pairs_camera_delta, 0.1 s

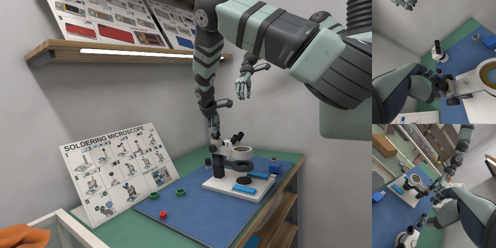R 274 -126 968, 11 98 17, -71 20 -67, 42, tips 13 12 104, 20 67 105, 6 67 105, -8 34 55. L 122 37 853, 11 98 17, -25 19 -95, 30, tips 13 -18 104, 19 -60 105, 5 -61 105, -8 -35 48. Base. Camera 420, -11 -98 -18

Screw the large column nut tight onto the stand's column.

R: position x=+0 y=+0 z=+0 grip=-1 thumb thumb_x=+0 thumb_y=+0 thumb_z=+0 index index_x=+0 index_y=+0 index_z=+0 middle middle_x=+0 middle_y=+0 middle_z=+0 ring ring_x=+0 ring_y=+0 ring_z=+0 | L: position x=+0 y=+0 z=-1 rotation rx=+3.2 ry=+26.5 rz=+4.1 grip=-15 thumb thumb_x=+1 thumb_y=-15 thumb_z=-3 index index_x=+0 index_y=+8 index_z=-1 middle middle_x=+0 middle_y=+8 middle_z=-2 ring ring_x=+0 ring_y=+0 ring_z=+0 | base forward=+0 left=+0 turn_left=+0.0
